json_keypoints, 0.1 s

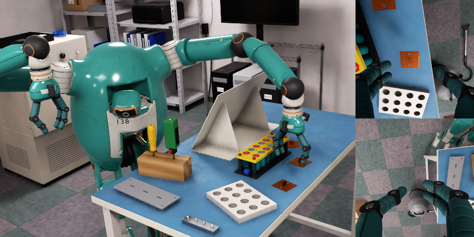R 400 -333 333, 0 0 -100, -39 92 0, 28, tips 0 -23 146, 12 22 147, -12 22 147. L 597 389 117, -1 0 -100, 98 19 -1, 83, tips 0 49 145, 12 -51 147, -12 -51 146. Base. Camera 1691 -479 793, -86 37 -35, 42 90 -8
{"right": {"points": [400.2, -332.9, 453.3, 409.4, -355.2, 333.3, 390.8, -310.5, 333.3], "thumb": [0.0, -23.2, 145.7], "index": [11.5, 22.3, 146.7], "middle": [-11.5, 22.2, 146.8]}, "left": {"points": [598.5, 388.9, 237.3, 647.3, 398.8, 116.7, 546.6, 379.8, 117.9], "thumb": [0.0, 49.0, 145.3], "index": [11.5, -50.7, 146.6], "middle": [-11.5, -50.7, 146.5]}, "base": [0.0, 0.0, 0.000]}

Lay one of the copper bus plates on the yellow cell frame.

{"right": {"points": [399.9, -332.9, 453.5, 409.2, -355.1, 333.4, 390.6, -310.6, 333.5], "thumb": [0.0, -22.6, 145.6], "index": [11.5, 21.9, 146.6], "middle": [-11.5, 22.3, 146.7]}, "left": {"points": [596.1, 386.4, 236.8, 635.7, 401.0, 116.3, 553.4, 372.2, 117.3], "thumb": [0.0, 43.7, 145.2], "index": [11.5, -38.9, 146.6], "middle": [-11.5, -38.9, 146.5]}, "base": [-0.1, -0.3, 0.000]}
